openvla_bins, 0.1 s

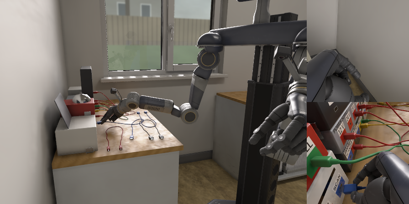R -285 105 1166, -72 69 -2, -19 -17 97, 4, tips 10 33 124, 16 59 126, 7 45 63, -10 43 56, -22 42 51. L 214 84 418, -73 66 18, 4 -23 97, 18, tips 15 -24 124, 15 -71 125, 6 -43 74, -10 -40 66, -21 -39 60. Base. Camera 1175, 0 -97 -23

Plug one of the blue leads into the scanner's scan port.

128 128 128 128 128 128 0 128 130 127 128 126 127 128 128 128 128 128 128 128 128 128 128 128 128 128 128 128 49 128 128 128 128 128 128 128 128 128 128 128 128 128 128 128 128 128 128
